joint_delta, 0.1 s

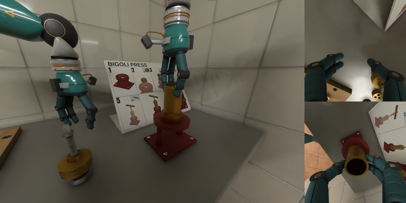R joints 108 47 -69 99 95 -95 64, 480 -58 176, 1 -2 -100, 98 20 1, 41, tips 0 -28 145, 12 30 146, -12 31 146. L joints 98 71 -82 110 -89 77 -47, 473 220 76, 1 0 -100, -32 -95 -1, 57, tips 0 38 146, 12 -36 147, -12 -36 147. Torso joints 428. Base. Head 0 17. Camera 196 0 228, 96 0 -30, 0 -100 0

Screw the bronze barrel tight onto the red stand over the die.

R502498496490510502763485t500530487i500474491m500474492 L499499499500499499500501t500500500i500500500m500500500 B500500500 E500500
